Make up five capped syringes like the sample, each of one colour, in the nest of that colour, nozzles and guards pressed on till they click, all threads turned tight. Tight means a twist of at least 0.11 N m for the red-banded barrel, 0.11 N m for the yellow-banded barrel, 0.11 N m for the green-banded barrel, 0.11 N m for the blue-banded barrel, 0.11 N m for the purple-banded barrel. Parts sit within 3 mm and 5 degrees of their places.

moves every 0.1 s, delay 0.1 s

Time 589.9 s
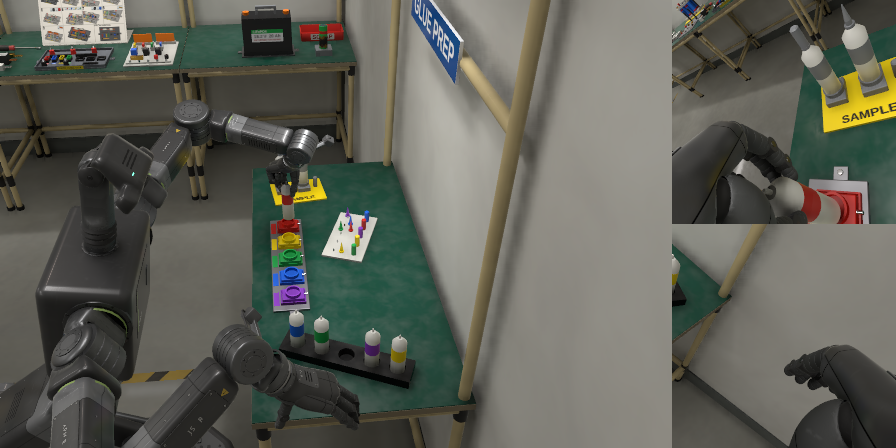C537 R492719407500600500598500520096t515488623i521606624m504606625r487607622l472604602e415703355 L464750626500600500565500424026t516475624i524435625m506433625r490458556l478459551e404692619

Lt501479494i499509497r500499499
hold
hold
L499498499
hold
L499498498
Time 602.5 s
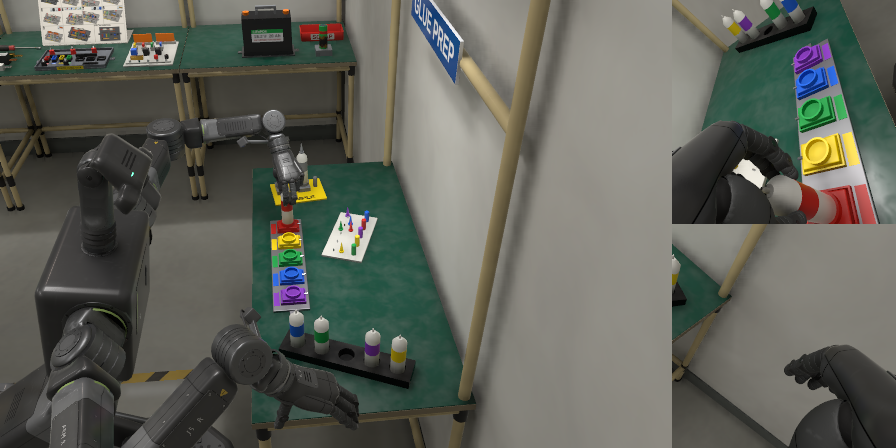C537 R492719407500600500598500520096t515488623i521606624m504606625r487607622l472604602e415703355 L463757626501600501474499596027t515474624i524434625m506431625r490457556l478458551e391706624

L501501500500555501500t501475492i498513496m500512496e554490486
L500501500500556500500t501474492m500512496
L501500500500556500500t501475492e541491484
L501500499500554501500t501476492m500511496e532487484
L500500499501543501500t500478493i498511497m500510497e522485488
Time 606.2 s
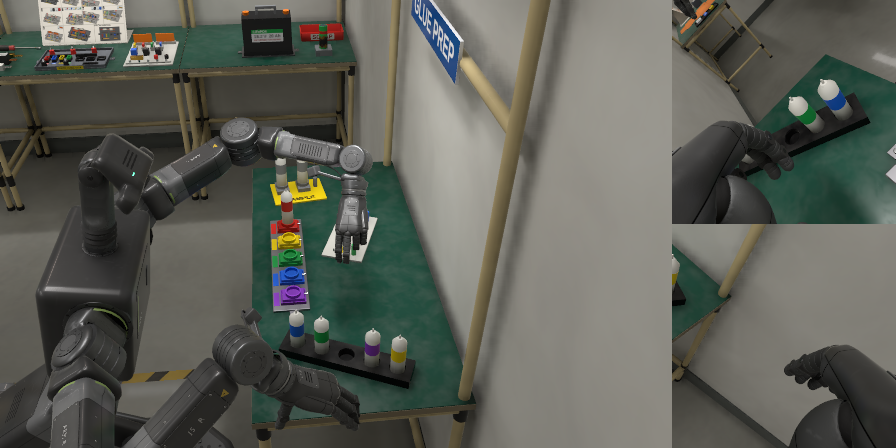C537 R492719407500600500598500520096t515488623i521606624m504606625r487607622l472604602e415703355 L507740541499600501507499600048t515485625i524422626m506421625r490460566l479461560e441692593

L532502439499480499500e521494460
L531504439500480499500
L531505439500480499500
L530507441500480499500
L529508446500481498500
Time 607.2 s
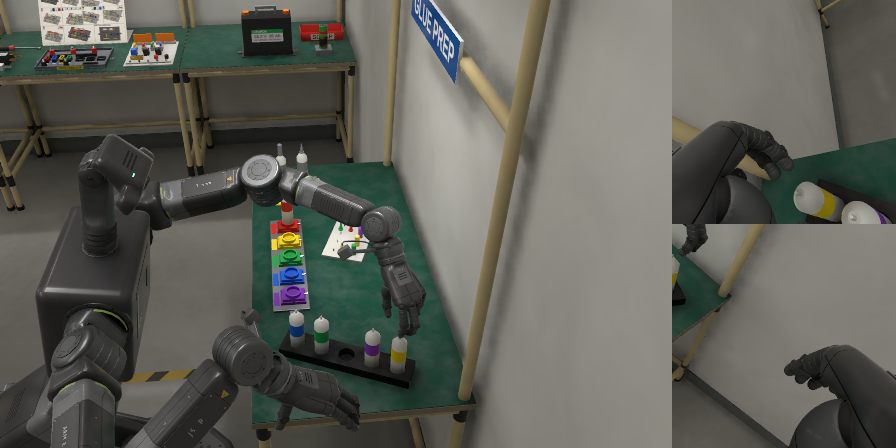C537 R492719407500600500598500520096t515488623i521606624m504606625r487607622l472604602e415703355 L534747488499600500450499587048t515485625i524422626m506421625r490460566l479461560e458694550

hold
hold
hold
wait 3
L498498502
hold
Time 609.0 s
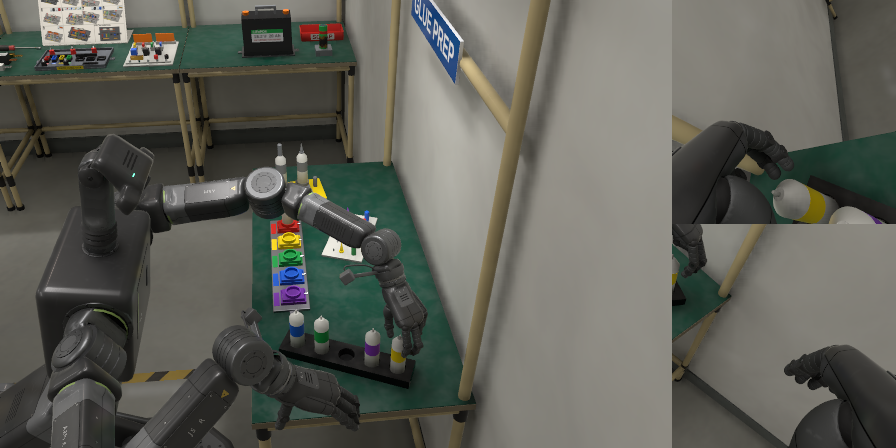C537 R492719407500600500598500520096t515488623i521606624m504606625r487607622l472604602e415703355 L536760486500600500447500585048t515485625i524422626m506421625r490460566l479461560e460701549

hold
hold
hold
Lt500497500i500503500m500503500
Lt500495500i500506500m500505500
Lt500495500
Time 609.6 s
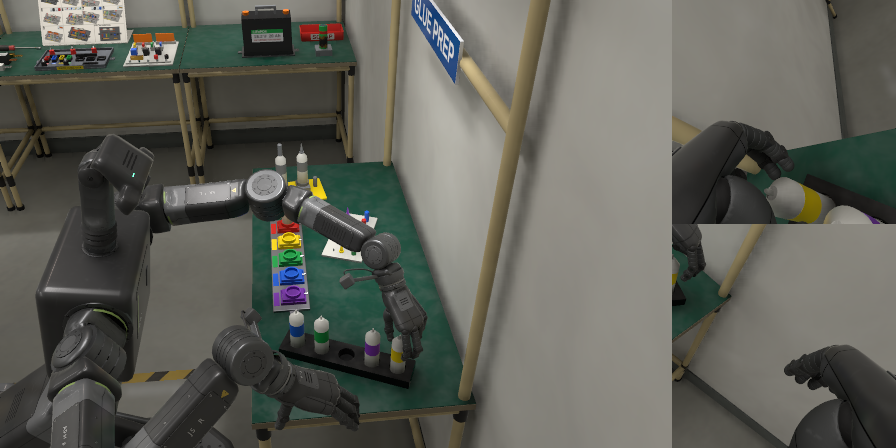C537 R492719407500600500598500520096t515488623i521606624m504606625r487607622l472604602e415703355 L536762486500600500447500585043t515483625i524424626m506424625r490460566l479461560e460703549

Lt500495500i500506500m500505500
Lt500496500i500506500m500505500
Lt500496500i500506500m500505500
Lt500496500i500506500m500505500
Lt500495500i500506500m500505500
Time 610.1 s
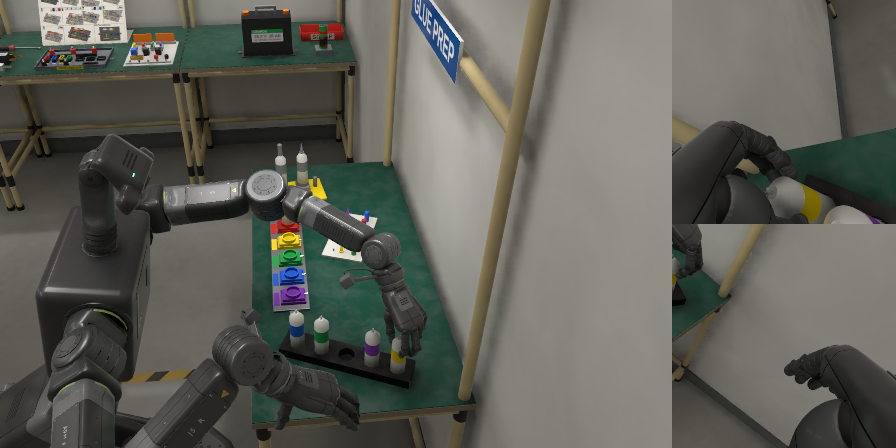C537 R492719407500600500598500520096t515488623i521606624m504606625r487607622l472604602e415703355 L536762486500600500447500585030t515477625i524433626m506431625r490460566l479461560e460703549

Lt500499500i500502500m501500500
Lt500491498i499505499m500503499r500500499l500500499
Lt501482495i498508497m500507497r500500497l500500497
Lt502477493i498511496m499510496
L498497501r500500497l501500497
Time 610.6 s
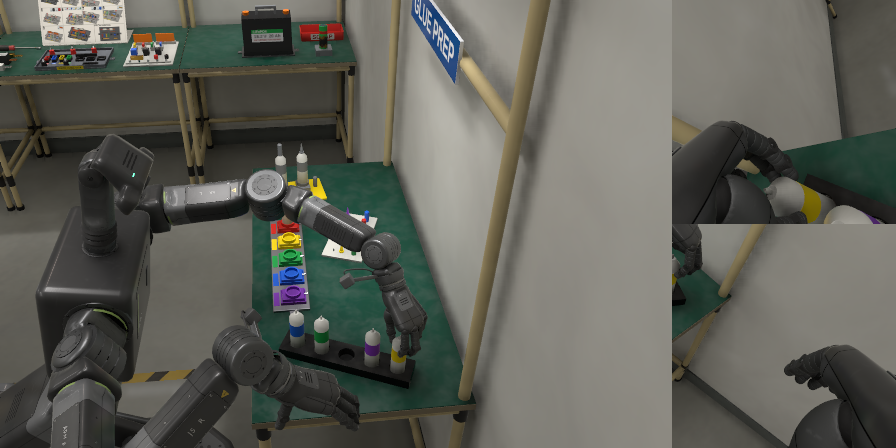C537 R492719407500600500598500520096t515488623i521606624m504606625r487607622l472604602e415703355 L536762486500600500447500585026t515475624i524435626m506432625r490460563l479460557e460703549

L498488501t502478493i499513496m500511496r500500497l501499498e500492497
L498475502500498500500t502478494l501499498e498484499
L497459504500490500500r500500497l500500498e493467504
L494448509500480500500e488454511
Re501501500 L488442520500472500500r500499497l500500498e481445521
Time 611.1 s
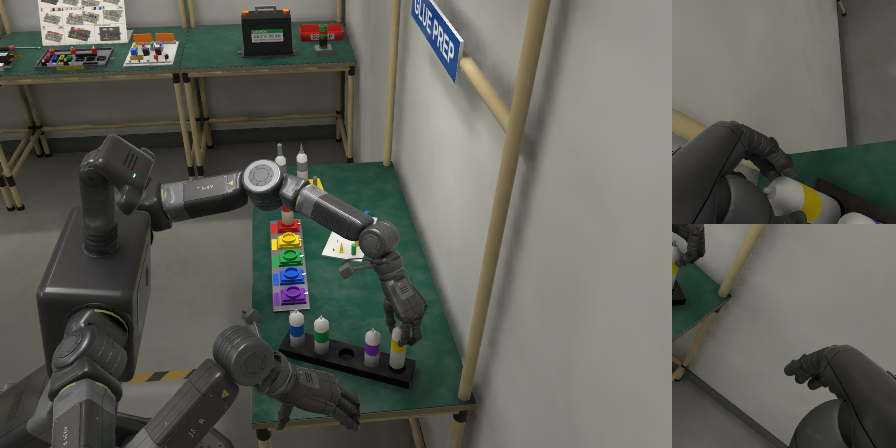C537 R492719407500600500598500520096t515488623i521606624m504606625r487607622l472604602e415703355 L535748488500600500436500577026t515475624i525436625m506432625r490460559l479460554e457690552

L482444530500468500500e476447528
L476449541500466500500e472454536
L472458547500466500500r500499498l500499498e470462537
L470469552499466500500e465462533
L468477556499466500500e462463528
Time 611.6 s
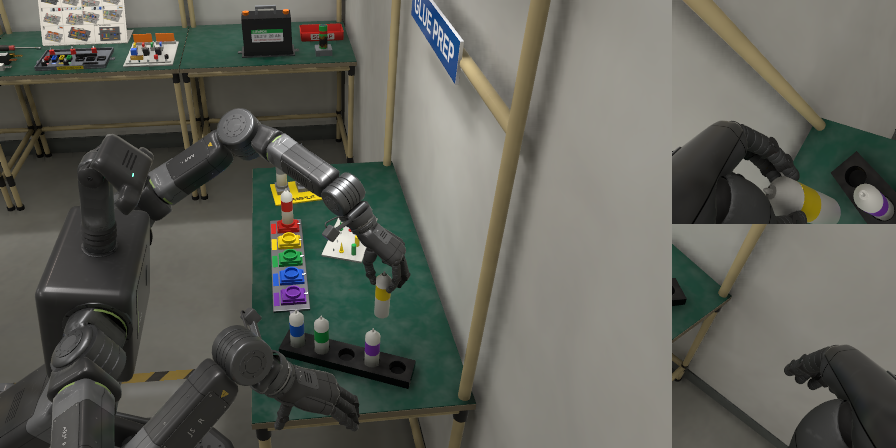C537 R492719407500600500598500520096t515488623i521606624m504606625r487607622l472604602e415703355 L524726507501600500405501532026t515475624i525436625m506432625r490459556l478459551e443667569

L466487558500466501500t503478493r499498499l500499500e466477532
L465493560500465501500e472492537
L465497561500465501500e476502538
L465499561500465501500e477506537
L465499560500466501500e478507533
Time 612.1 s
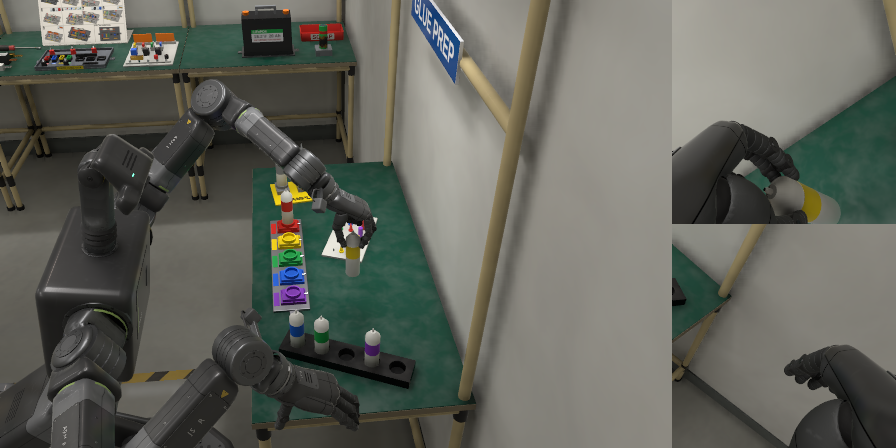C537 R492719407500600500598500520096t515488623i521606624m504606625r487607622l472604602e415704355 L509722533501600500402501480025t516475624i525436625m506432625r490457556l478458551e430661583

L466498559500466501500e479510531
L465499560501466501500e480514530
L465501561501465502500e481518530
L465500561500465502500e479514526
L465500561500465501500e476510523
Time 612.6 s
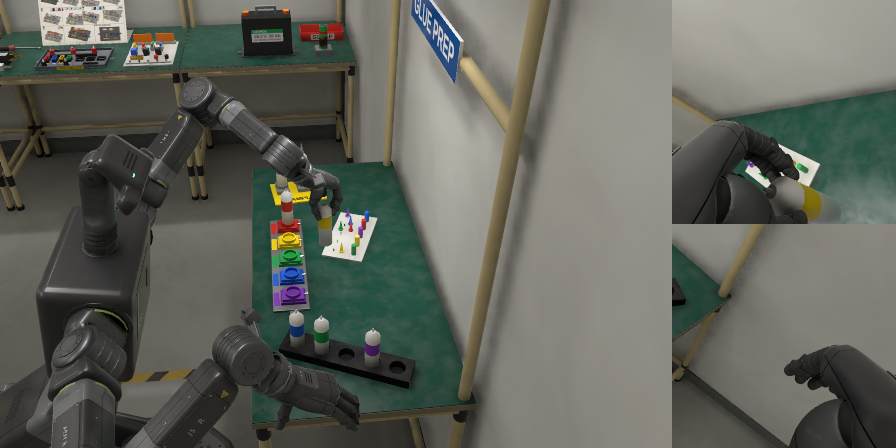C537 R492719407500600500598500520096t515488623i521606624m504606625r487607622l472604602e415704355 L490722565501600500434500425025t516475624i525436625m506432625r490457556l478458551e416669602

L465502560500466501500e475509521
L465507559500466502500e477512520
L466516558500466502500e480517519
L468526554500466501500e483521518
L472535548500466501500e489522515
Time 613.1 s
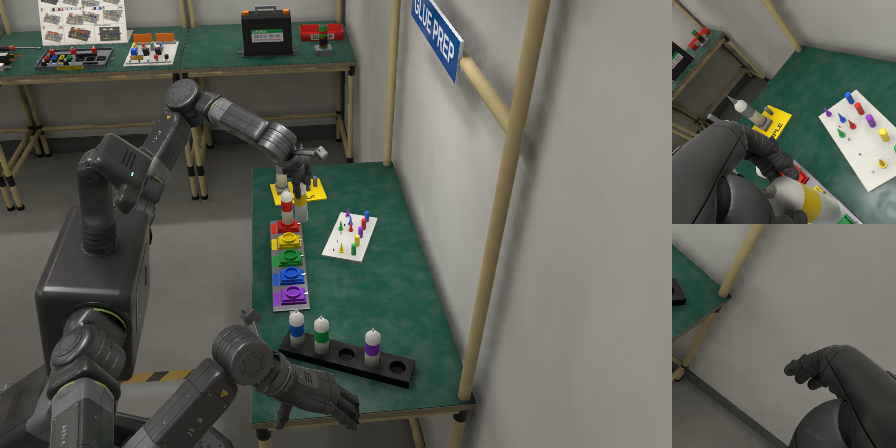C537 R492719407500600500598500520096t515488623i521606624m504606625r487607622l472604602e415704355 L474728594501600499486500401025t516475624i525436625m506432625r490457556l478458551e404676613

L476541541500468501500e494521512
L482544529501472502500
L488541518501476501500
L494532509500482501500
L496523504500487500500
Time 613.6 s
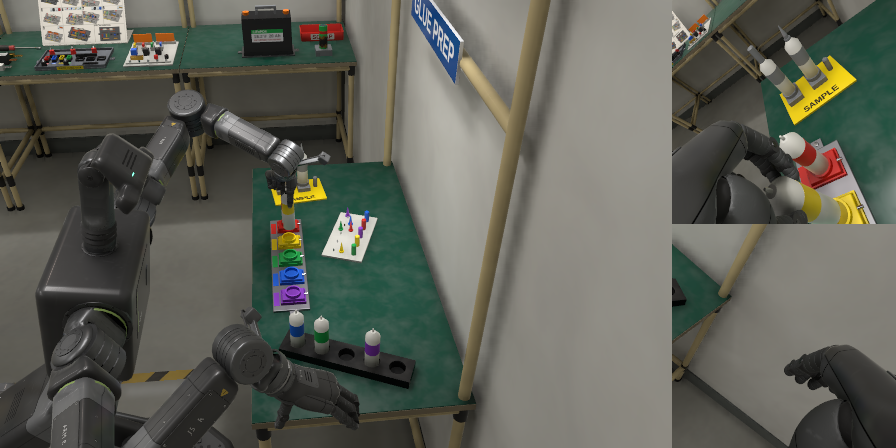C537 R492719407500600500598500520096t515488623i521606624m504606625r487607622l472604602e415704355 L466748607500600500530500405025t516475624i525436625m506432625r490457556l478458551e405685616

L498511501500493500500
hold
L499499500
hold
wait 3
L500498499
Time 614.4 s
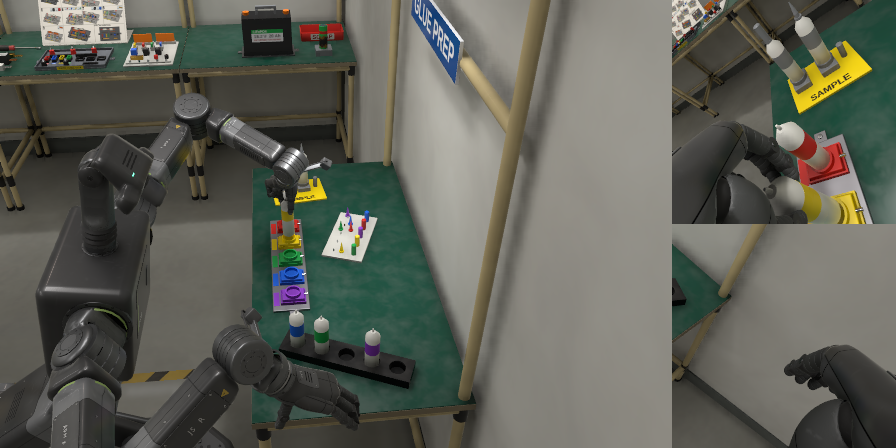C537 R492719407500600500598500520096t515488623i521606624m504606625r487607622l472604602e415704355 L466751607500600500536500407025t516475624i525436625m506432625r490457556l478458551e406686616

hold
hold
L499499500
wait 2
L498505500t503479494i497512496
L498511501
L498513501
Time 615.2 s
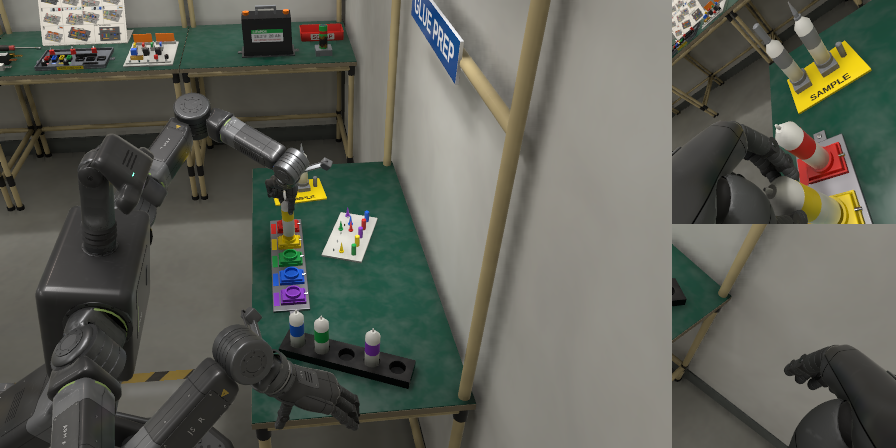C537 R492719407500600500598500520096t515488623i521606624m504606625r487607622l472604602e415704355 L466753607500600500536500407026t516475624i524435625m506433625r490457556l478458551e407687616

L498509500t502480495e501510503
L498505500i498511497m500510497
L498501500500502500500m500509497
L499501500500514500500
L499502500500528500500
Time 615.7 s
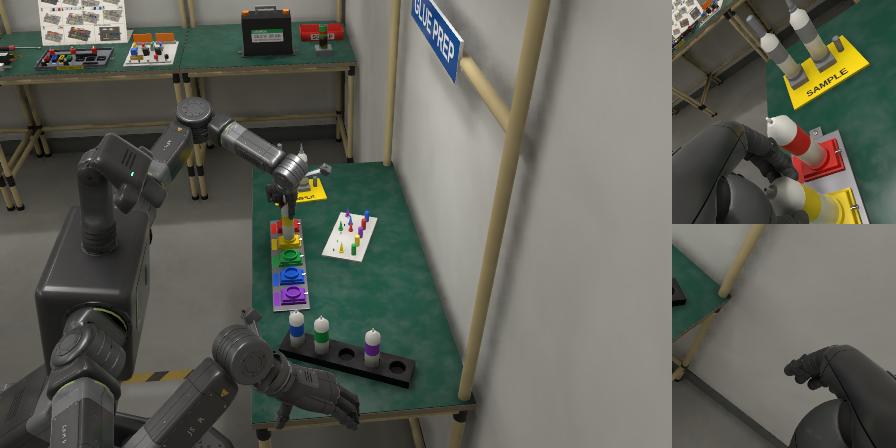C537 R492719407500600500598500520096t515488623i521606624m504606625r487607622l472604602e415703355 L466756607500600500535500406026t517475625i524435626m506433625r490457556l478458551e407689617

L499502500499542500500t500482495i498511497m499508497e465525517
L499502499499552500500t500483495i498510497e454540520
L498502500500557500500
L498502500501559500500t499482495
L498502500500559500500t500476493i498513496m500510497
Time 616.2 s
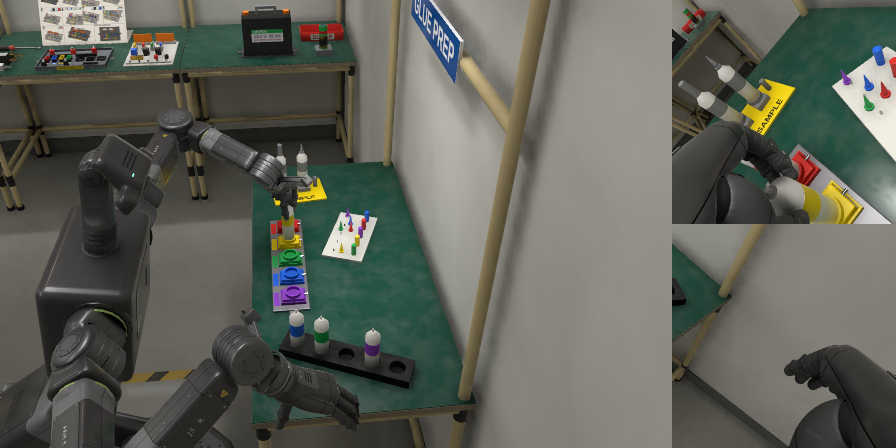C537 R492719407500600500598500520096t515488623i521606624m504606625r487607622l472604602e415704355 L466756607500600499467499406026t518475624i523435626m505434625r490457556l478458551e389702624

L498502500500559500500t500471490i498516495m500512495
L498502501500556500500t500470490
L498502501500554499500t499472490
L498502501500551499500t499473491i498515495m500512496
L499502501500550499500t499475492i498514495m500511496
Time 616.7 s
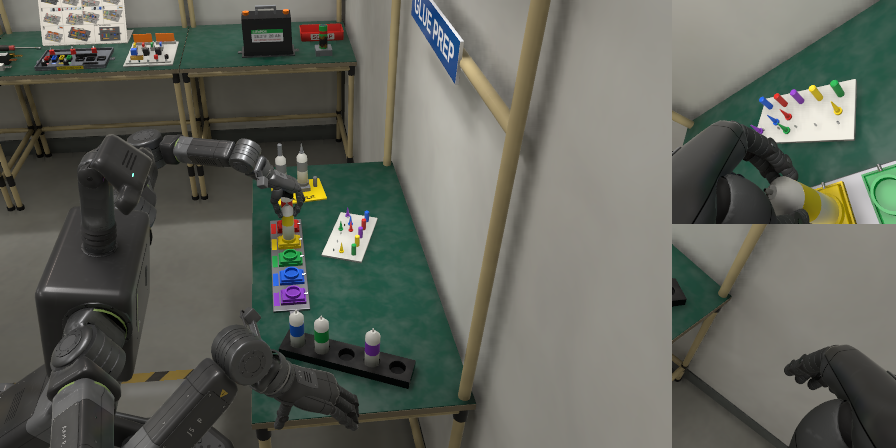C537 R492719407500600500598500520096t515488623i521606624m504606625r487607622l472604602e415704355 L466756607499600500403499474025t517474624i524435626m506433625r490457556l478458551e368717625

L499502501500549500500t499477493i498513496
L499502501500550500500t499479494i498512497m500510497
L499502501500551500500t498481495i499511497m501509497
L500502501499554500500t498482495m501508497
L500502501499557501500t498483495i499510497
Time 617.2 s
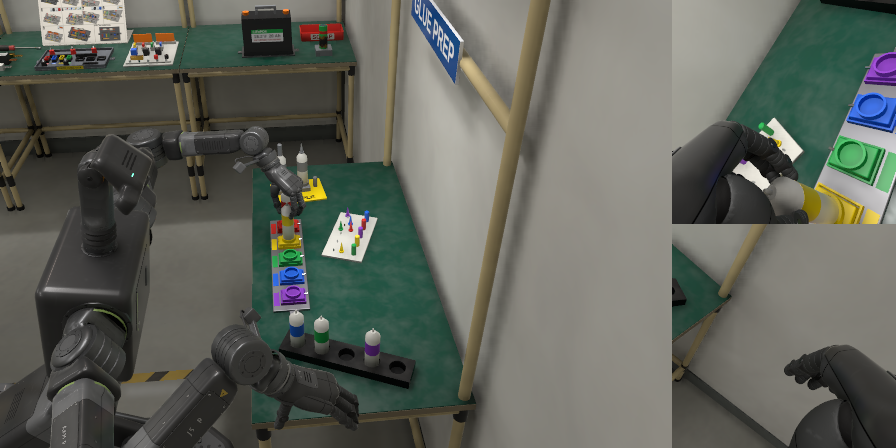C537 R492719407500600500598500520096t515488623i521606624m504606625r487607622l472604602e415704355 L465756607500600501422500562026t516475624i524436626m506433625r490457556l478458551e373713625

L500502501500559500500t499485496i498508498m500507498e551472499
L500502501500558500500t499484496
L500502501500559500500t499479494i498510497m499509497
L500502500500560501500t500477493i498512496m499510496
L501502500500560500500
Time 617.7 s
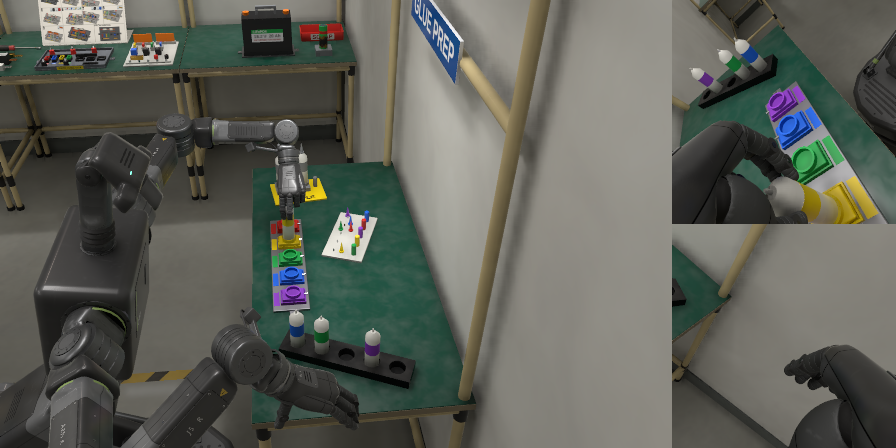C537 R492719407500600500598500520096t515488623i521606624m504606625r487607622l472604602e415703355 L465756607500600500509500600026t515475624i524436626m506433625r490457556l478458551e398703622

L501502501500559500500m500511496e546491484
L500502501500558500500t501475492i498513496m500512496e540487483
L500501500501556501500t501473492
L500501500500547501500t501473491
L500501500500533501500t501474492
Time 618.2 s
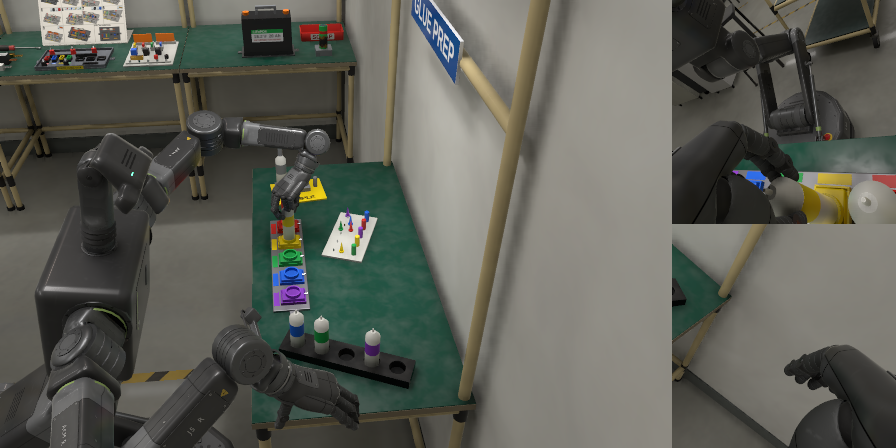C537 R492719407500600500598500520096t515488623i521606624m504606625r487607622l472604602e415703355 L465756607501600500583500556025t515475624i524436625m507433625r490457556l478458551e413698616

L500501500500518500500t501476492i498512496m499511496
Lt501478494i498511497m499510497
L499501499500502500500t501479494
Lt501480494i498510497
Lt501481495m500509497
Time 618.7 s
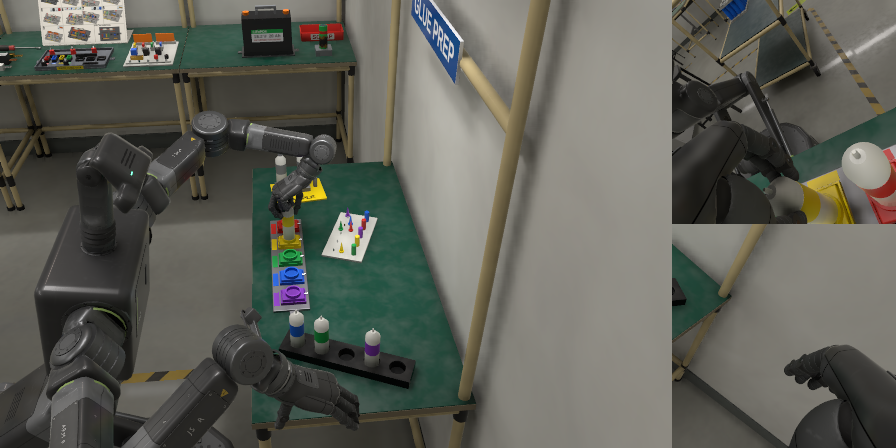C537 R492719407500600500598500520096t515488623i521606624m504606625r487607622l472604602e415703355 L465756607500600500596500528025t515475624i524436626m506433625r490457556l478458551e416698615

Lt500490498i499505499m500505499
Lt499500500i500500501m500501500
Lt500501500i500499500m500499500
Lt500501500i500498500m500498500
L500501500t500501500i500498499m500498500
Lt500502500i500497500m500497500
Lt500507500i499488500m500492500r500502504l501502502
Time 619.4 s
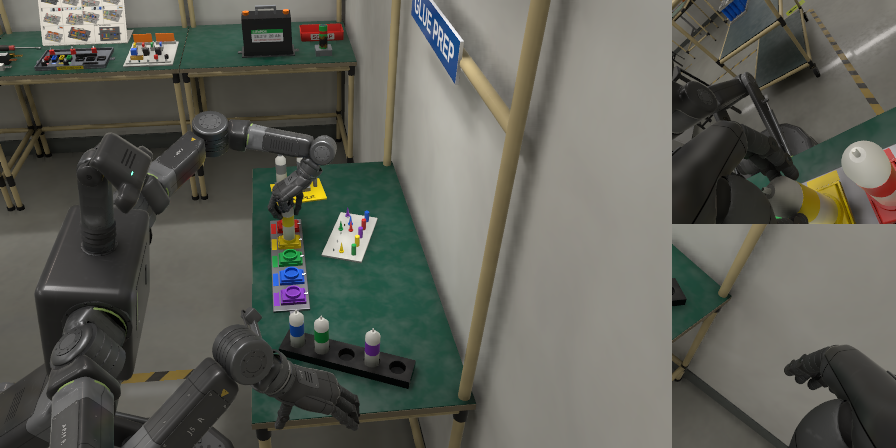C537 R492719407500600500598500520096t515488623i521606624m504606625r487607622l472604602e415703355 L465757607500600500596500528031t515478625i525433626m506430625r490457556l478458551e416698615

Lt500506500i499489500r500501504l500501503
Lt500504500i499494500m500496500r500502507l501502505
Lt500501500r500500504
Lr500500503
Lr500500502l500500502
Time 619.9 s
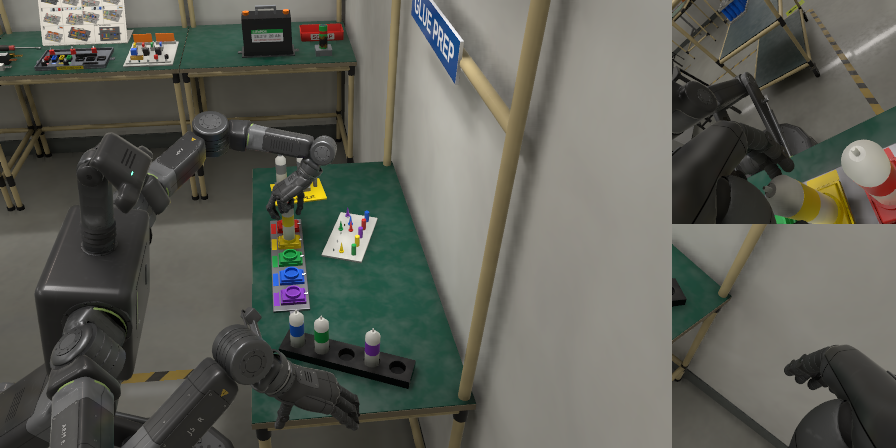C537 R492719407500600500598500520096t515488623i521606624m504606625r487607622l472604602e415703355 L465757607500600500596500528045t515483625i524423626m506423625r490459562l478460556e416698615

L499499500500493500500r500500502
L499499500500480500500r500500502l500500502e496498502
L499499500500465500500
L499499500500453500500r500501501
L498499500500445500500t500499500r500501501l501500501
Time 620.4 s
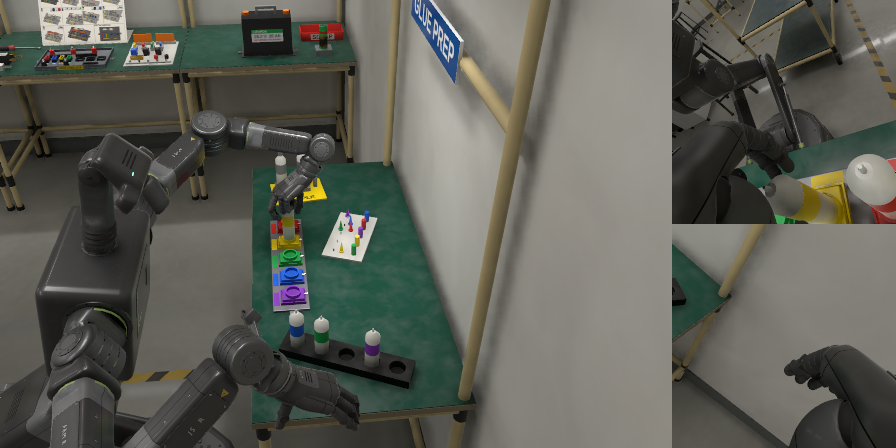C537 R492719407500600500598500520096t515488623i521606624m504606625r487607622l472604602e415704355 L466757607500600500582500557045t515484625i524423626m506423625r490459565l478460559e413699617

Re500500501 L498499500500443499500e463507516
L498499500500443499500
L499499500500443499500
L499499500500443500500
L499499499500443500500
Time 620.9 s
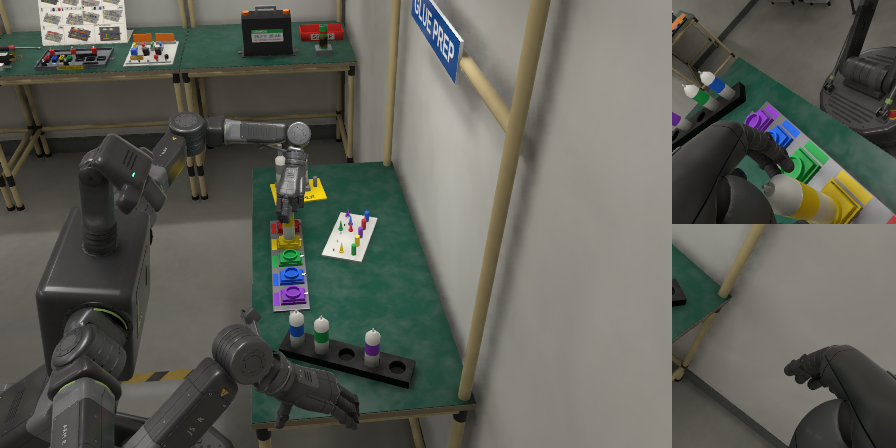C537 R492719407500600500598500520096t515488623i521606624m504606625r487607622l472604602e415703355 L465757607500600501499499600045t515483625i524423626m506423625r490460566l479461560e391705624

L499499499500443499500
L500498499500443499500
L500498499500444499500
L500498499500448499500
L500499499500450499500e476515496
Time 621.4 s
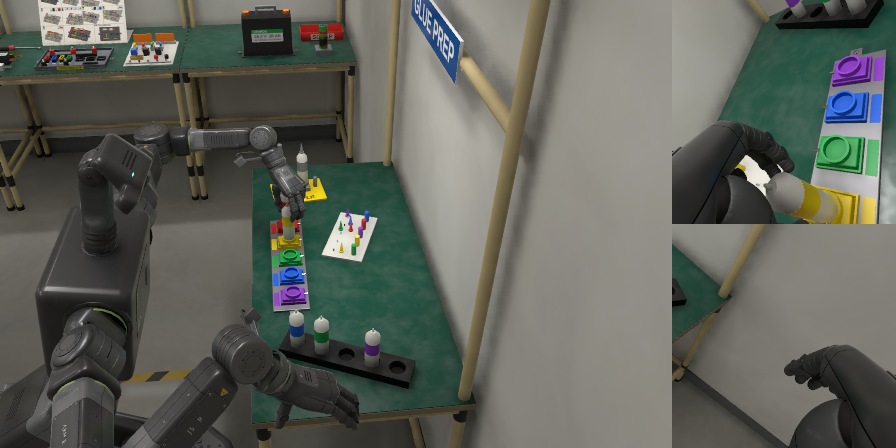C537 R492719407500600500598500520096t515488623i521606624m504606625r487607622l472604602e415703355 L465757607500600501417499556044t515483625i524423626m506423625r490460566l479461560e369715625

L500499499499450500500
L500499500499450500500
L500499500500450500500
L501499500500449500500
L501499500500446500500
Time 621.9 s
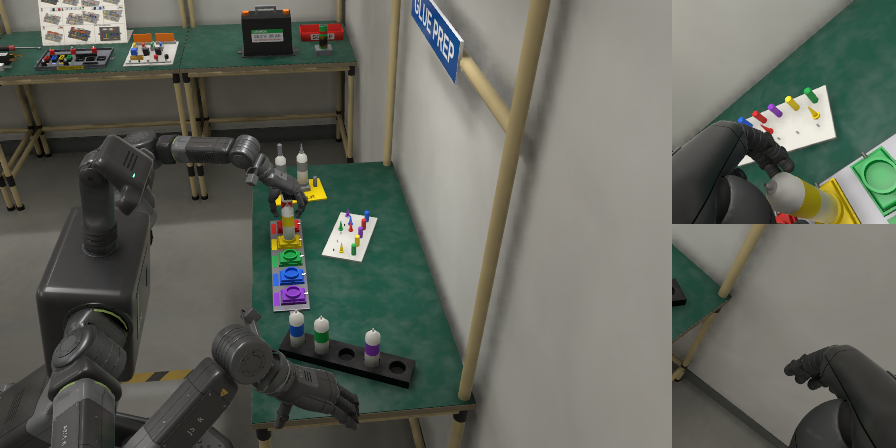C537 R492719407500600500598500520096t515488623i521606624m504606625r487607622l472604602e415704355 L465757607500600500403500474044t515483625i524423626m506423625r490460566l479461560e368715625

L501499501500444500500e542478503
Re498497501 L501500501501443500500e551471500
L500500501501443501500
Re500500501 L500500501501442501500e559472491
L500500500500442501500
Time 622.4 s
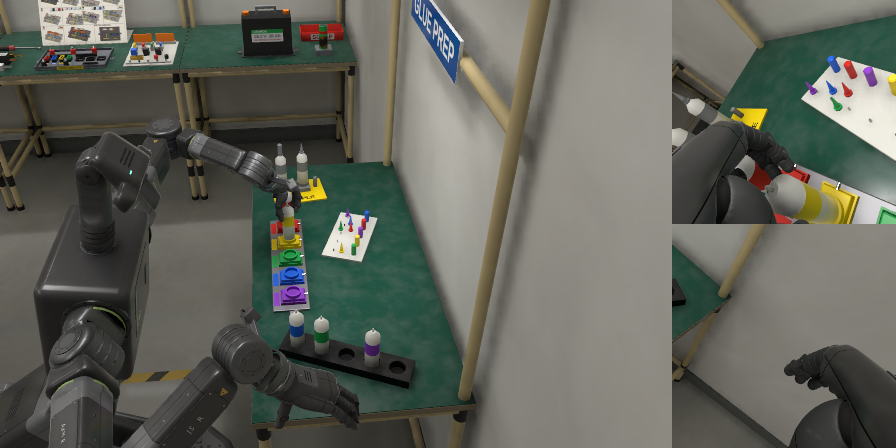C537 R492719407500600500598500520096t515488623i521606624m504606625r487607622l472604602e415703355 L465757607500600500465500406044t515483625i524423626m506423625r490460566l479461560e391704624

Re500500501 L500498501500447501500e547482486
L499499500500456501500
L498499500500472501500
L498499500500487501500
hold
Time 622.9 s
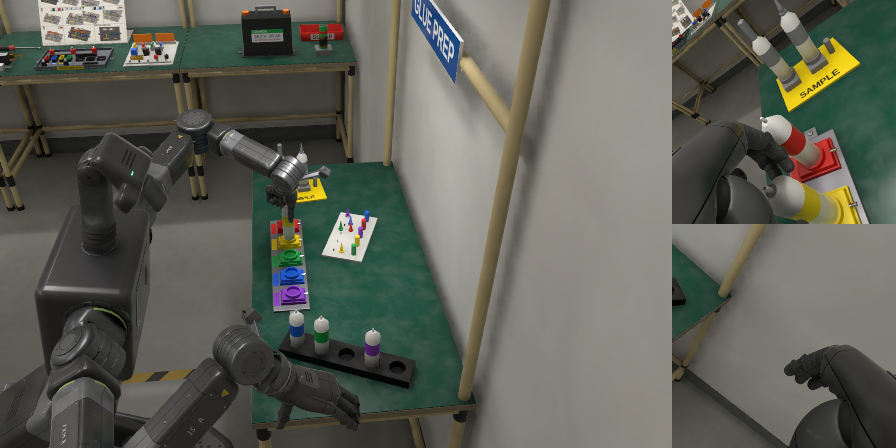C537 R492719407500600500598500520096t515488623i521606624m504606625r487607622l472604602e415703355 L466757607500600500533500406044t515483625i524423626m506423625r490460566l479461560e406699620

L499499500500500500500
hold
Lt500496500i500505500m500504500
Lt500490500i500507500m500510500
Lt500490500i500507500m500510500
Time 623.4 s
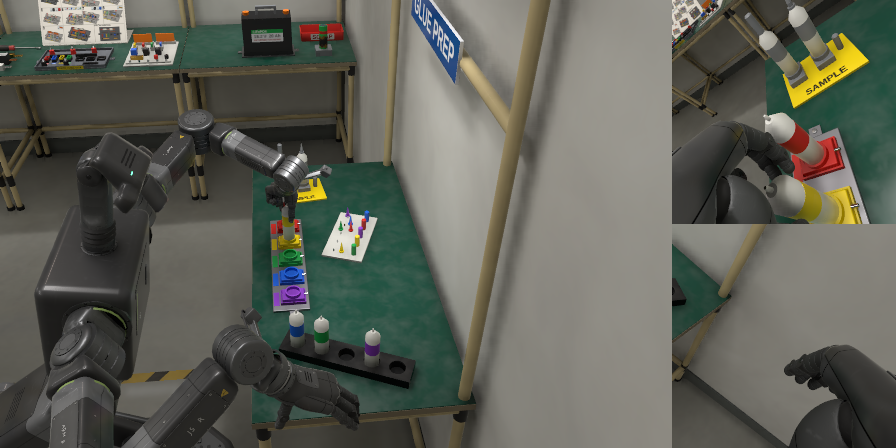C537 R492719407500600500598500520096t515488623i521606624m504606625r487607622l472604602e415703355 L466757607500600500536500407036t515479625i524427626m506428625r490460566l479461560e407699619

Lt500495500i500507500m500505500
Lt500493498i500505499m500503499
Lt502472489i498514495m499513494r500500498l500500498
L499499500500504500500t504459481i497520492m499519491r500500497
L499500500500516500500t503469488i498516495m499515494l501500497
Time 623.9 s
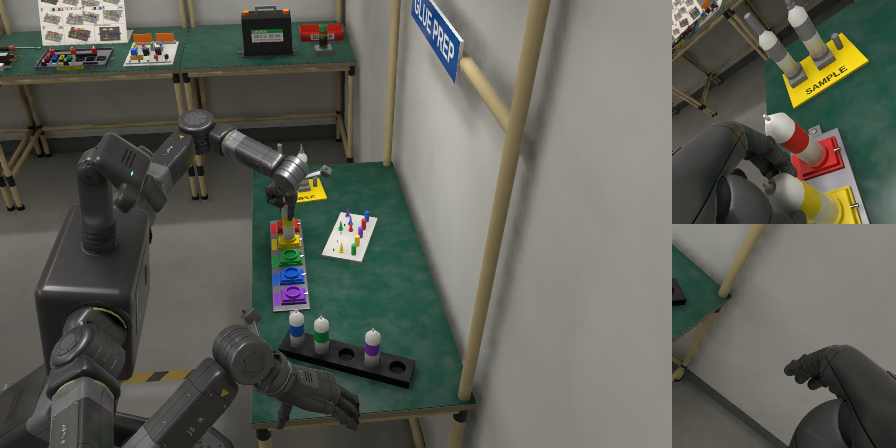C537 R492719407500600500598500520096t515488623i521606624m504606625r487607622l472604602e415703355 L466757607499600500536500407026t515473624i523432625m506432625r490460565l479460559e407699619

L499500500500530500500t504467487i498519494m500517493r500500497
L499500501500543499500t503469487i498518494r500500497l501499498
L499500501500551499500t503469488i498517495m500516494l500500498
L499500501500554500500t503473491i498515496m500514495r500500497l500500498
L499501500500554500500l500500498
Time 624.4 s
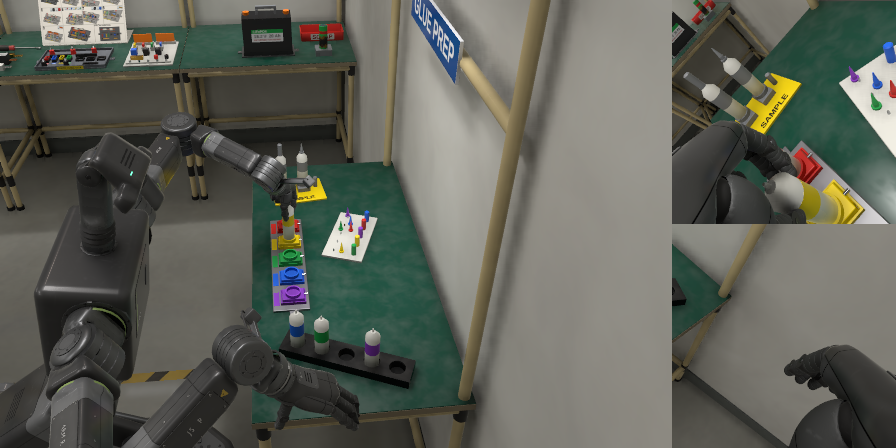C537 R492719407500600500598500520096t515488623i521606624m504606625r487607622l472604602e415703355 L465757607500600500464500407025t515473624i524433625m506433625r490460560l479460555e389705624

L500501500500555500500t502474491r500499497l500499498
L499501500500555500500t502476492i498513496m499512496l500499498e451526500
L499500500500554500500t501479493i499510497m499509496r500499498l500499498
L500500501499552500500t501482495i499509498m500508497r500499498e470519495
L500500501499551500500l500499499
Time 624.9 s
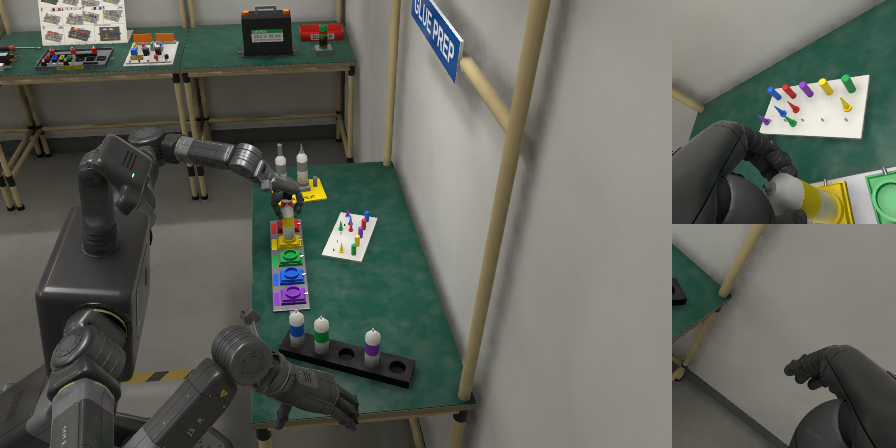C537 R492719407500600500598500520096t515488623i521606624m504606625r487607622l472604602e415704355 L465757607499600501404499472026t516474624i524433625m506433625r490459557l478459552e368716625

L500500500499551500500t501475492i498513496m500511496r500498499
L499501500499550500500t502473491m500512496
L500501500499550500500t502470489i498515495m499514494
L500500500499552500500
L499500500499554500500t502470488
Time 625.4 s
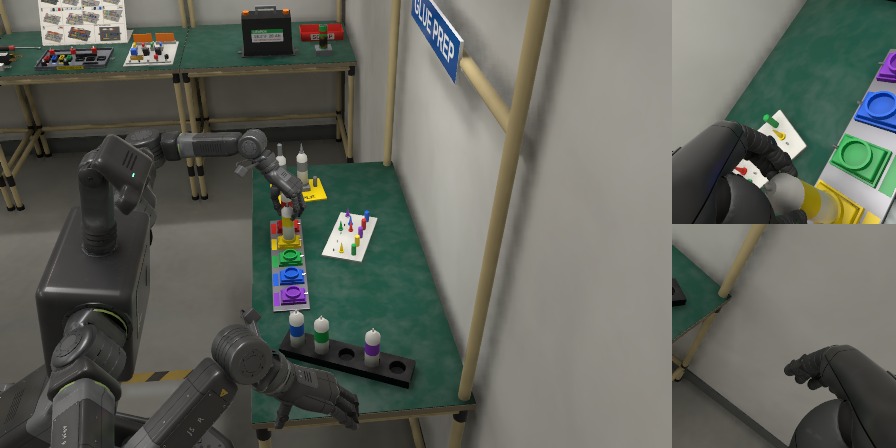C537 R492719407500600500598500520096t515488623i521606624m504606625r487607622l472604602e415704355 L465757607500600501412500547025t516474624i524433625m506433625r490457556l478458551e368716625

L499500500499554501500t502469488i497516495e541478502
L500500500500555501500
Re499498501 L500500500500556500500e552474495
L500501500500555500500t502472490i498515496m500513495
L499500500500555500500t502475492i499513496m501511496
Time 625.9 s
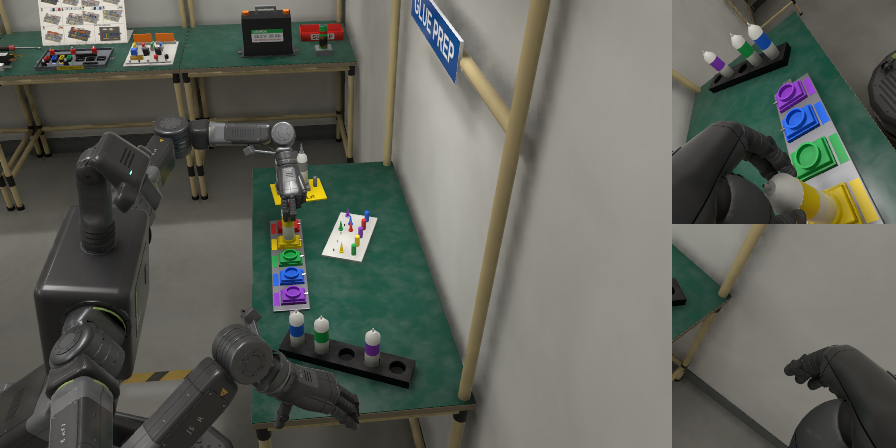C537 R492719407500600500598500520096t515488623i521606624m504606625r487607622l472604602e415703355 L465757607500600500495500600025t515473624i523433625m505433625r490457556l478458551e392704624

L499500500500556500500e548487486
L499500500500555500500t501477492
L499500501501554500500t501477493i498512497
L499500500501555500500e532493486
Re500502500 L499500501501555500500t502475492
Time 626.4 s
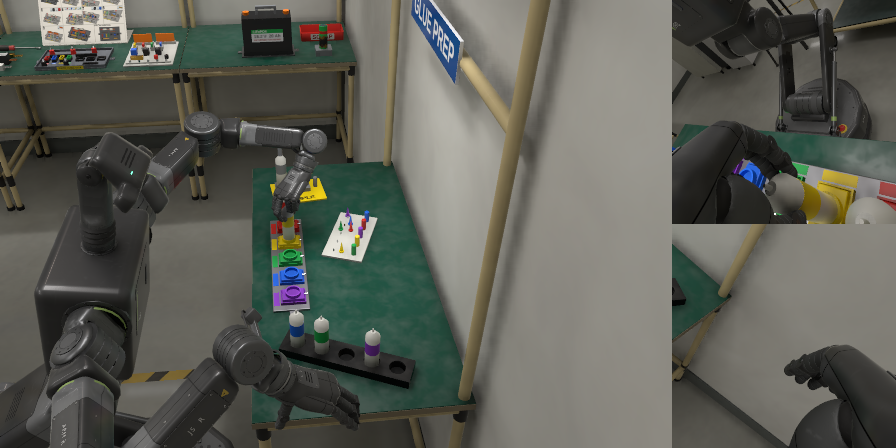C537 R492719407500600500598500520096t515488623i521606624m504606625r487607622l472604602e415704355 L465758607500600499577500563026t516474624i524433625m506433625r490457556l478458551e413699617

L499500501501546500500t501474491i498513496
L499500501501532500500t499471490i498515496m499512496
L498501501500517500500t497469488i498517494m499513495
Li499517495
Lt494470489m501511496
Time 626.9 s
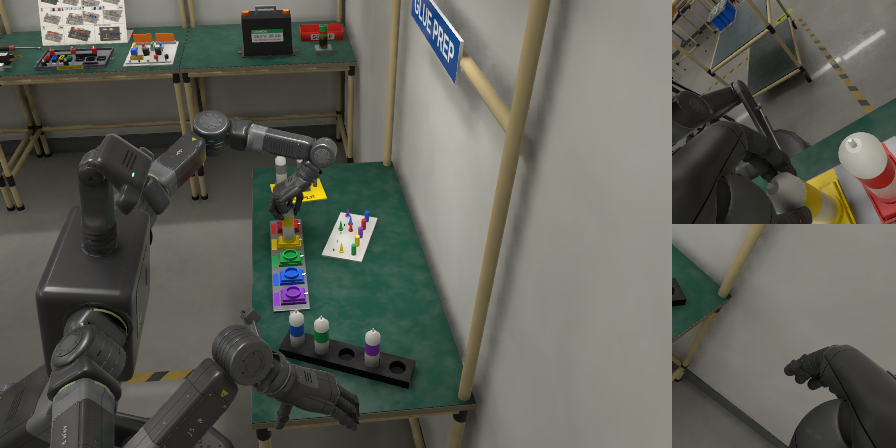C537 R492719407500600500598500520096t515488623i521606624m504606625r487607622l472604602e415704355 L465757607500600499598500520025t521474624i523433625m505435624r490457556l478458551e417697614

L499500501i499516495
Lt493471489i498515495m501510496
Lt494481494i498510497m501507497
L499499501t499496499i500502499m500502499
Lt500501500i500499500m500499500
L499498501t500501500i500499500
Lt499501500i500499500m500498500
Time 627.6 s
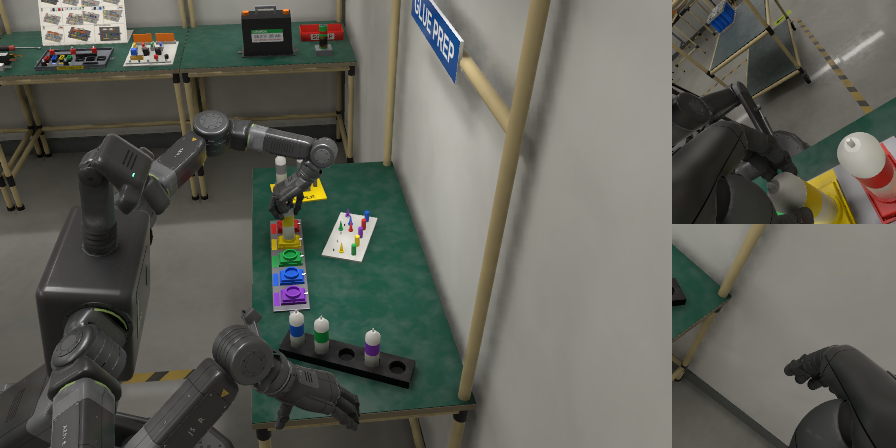C537 R492719407500600500598500520096t515488623i521606624m504606625r487607622l472604602e415704355 L465757607500600500598500520029t522476624i524431625m505433625r490457556l478458551e417697614

Lt499502500i500498500m500497500
L499496500t497506500i500494500m500492500r500501502l500501501
Re500501500 L499488500t495510500i500491500m501488500r500503503l501502505e500487497
L500478496500498500500t496507500m501491500r500502506l500501503e501479494
L503468487500492500500t497504500r500501504l501502503e501473491
L506466473500485500500t498501500i499499500m501500501l501502503e503476490
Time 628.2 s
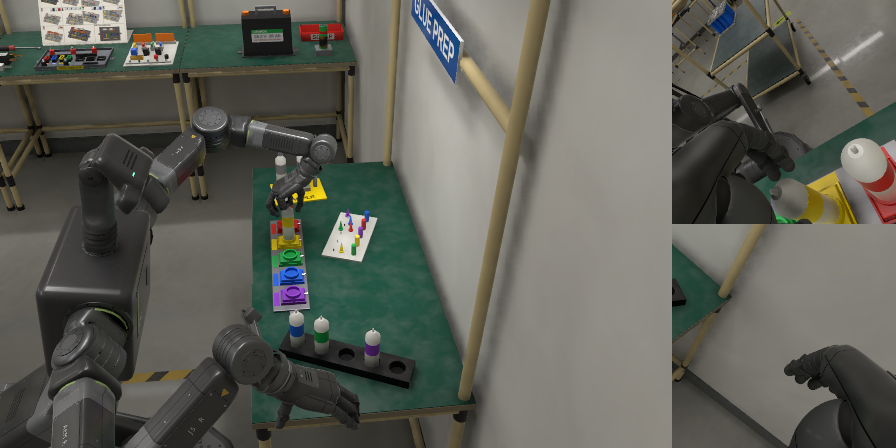C537 R492719407500600500598500520096t515488623i521606624m504606625r487607622l472604602e415704355 L465753607500600499598500521047t517484624i524422625m506422625r490460559l478460555e417693613

L510473456500476500500r500500502e507481489
L513482443500470500500l500500502e508491492
L514488437500467500500r500500502l500500502e508499495
L514491435500467500500r500500502e505507499
L514494435499467500500r500500502e507509499
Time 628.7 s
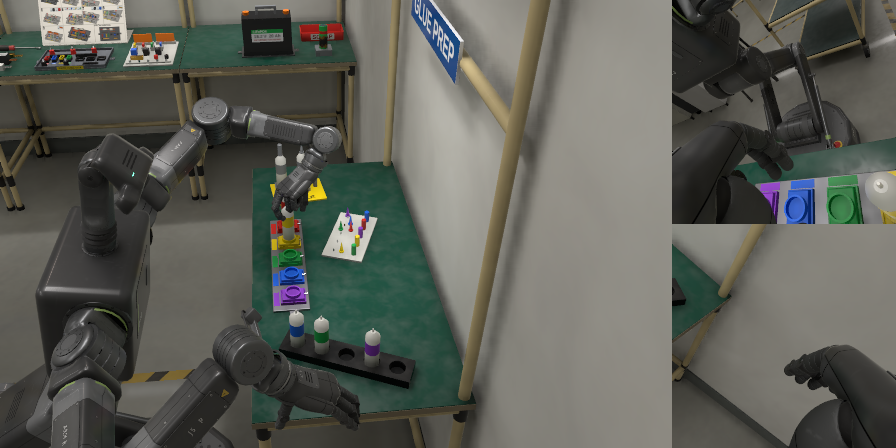C537 R492719407500600500598500520096t515488623i521606624m504606625r487607622l472604602e415704355 L471742585500600500582500558049t516486624i523421625m507422626r490460563l479461558e420685609

L514495434499467500500r500500502l500499501e507509499
L514497434499467499500e508508498
L514499434499467499500e507505497
L515500434499466499500e510498492
L515501434499466499500e511490488
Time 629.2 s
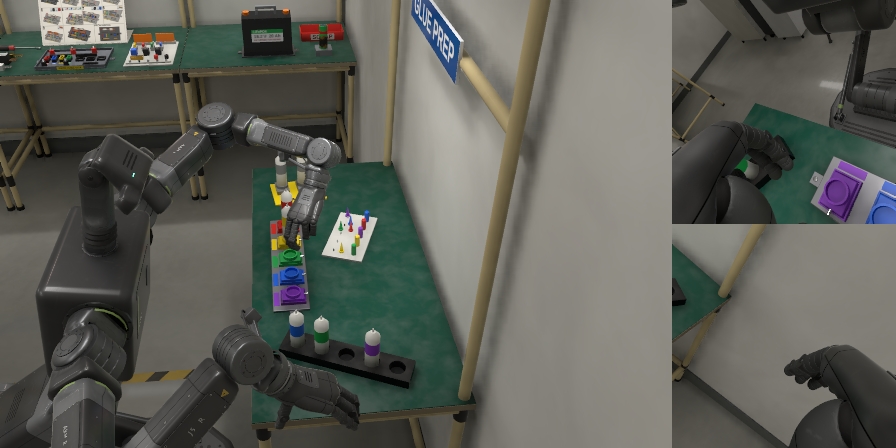C537 R492719407500600500598500520096t515488623i521606624m504606625r487607622l472604602e415704355 L479740553499600501539499592049t516486624i523421625m507422626r490460566l479461560e424689608

L515502435499466499500e513484483
L515503435499467499500e515478477
L514507437499468499500e519477470
L513508440499469499500e519477467
L511509448499473498500e517477465
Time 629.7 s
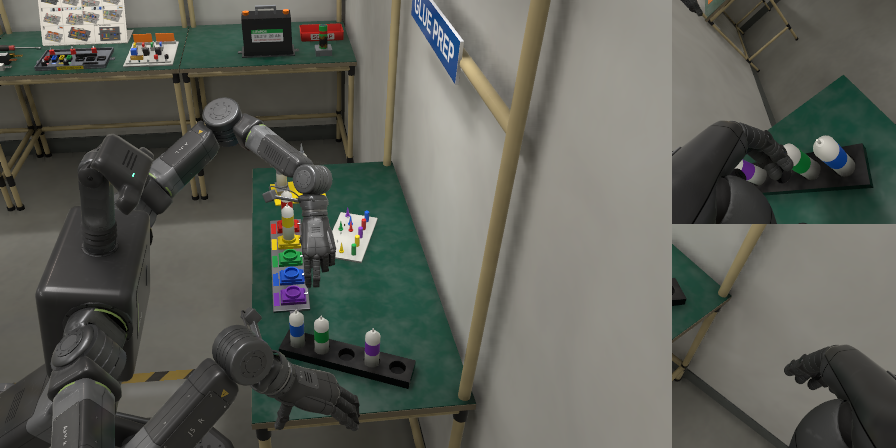C537 R492719407500600500598500520096t515488623i521606624m504606625r487607622l472604602e415704355 L487742518499600501477499597049t516486624i523421625m507422626r490460566l479461560e433678594

L509510458499477498500
L506512470500483499500
L503511482500489499500
L501507492499494499500
hold
